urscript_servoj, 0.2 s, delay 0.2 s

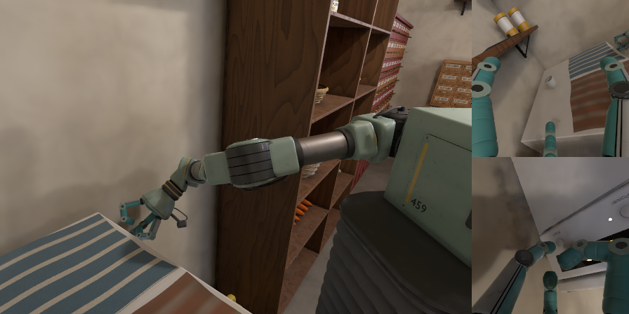R joints 84 -12 116 79 117 93 4, 688 -305 769, 71 35 -61, 22 72 66, 10, tips 0 0 147, 16 10 109, -17 9 108. L joints -1 66 27 136 92 -45 107, 460 304 1092, 83 -55 -7, -56 -83 -5, 142, tips 0 82 147, 71 -41 147, -71 -41 147. Torso joints 267. Camera 537 334 1274, -18 -90 -39, -98 17 6
servoj([1.4699, -0.2012, 2.0161, 1.3823, 2.0438, 1.6263, 0.0681]) # right
rq_move(238) # right
set_thumb([0.000, 0.000, 0.147]) # right
set_index([0.016, 0.010, 0.109]) # right
set_middle([-0.017, 0.009, 0.108]) # right
servoj([-0.0254, 1.1497, 0.4679, 2.3705, 1.6024, -0.7838, 1.8612]) # left
rq_move(0) # left
set_thumb([0.000, 0.082, 0.147]) # left
set_index([0.071, -0.041, 0.147]) # left
set_middle([-0.071, -0.041, 0.147]) # left
set_torso([0.267])

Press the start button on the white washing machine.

servoj([1.5352, -0.1343, 2.0158, 1.6231, 1.8276, 1.9382, -0.2258]) # right
rq_move(237) # right
set_index([0.017, 0.010, 0.109]) # right
set_middle([-0.016, 0.009, 0.108]) # right
servoj([-0.0250, 1.1517, 0.4692, 2.3694, 1.6055, -0.7839, 1.8606]) # left
set_torso([0.266])
